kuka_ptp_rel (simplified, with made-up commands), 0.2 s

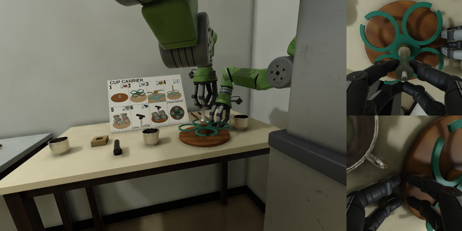R joints -3 10 17 68 154 136 16, 468 -72 822, -23 40 -89, -47 76 46, 8, tips 18 -12 146, 18 12 146, -18 12 147, -18 -11 147. L joints -30 -35 86 56 128 137 -92, 391 18 941, 0 0 -100, 34 -94 0, 9, tips 18 12 145, 18 -13 146, -18 -6 145, -18 3 146. Torso joints 766. Base. Camera -211 277 1080, 95 -19 -26, -22 -97 -8

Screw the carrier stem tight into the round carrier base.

R: PTP_REL {A1 0.01, A2 0.00, A3 0.04, A4 -0.01, A5 -0.05, A6 0.08, A7 -0.04}
R: GRIP(4.1)
R: SET_index({index_x 0.0, index_y 0.9, index_z 0.5})
L: PTP_REL {A1 0.55, A2 -0.42, A3 -0.14, A4 0.76, A5 -0.32, A6 0.48, A7 -15.46}
L: GRIP(0.0)
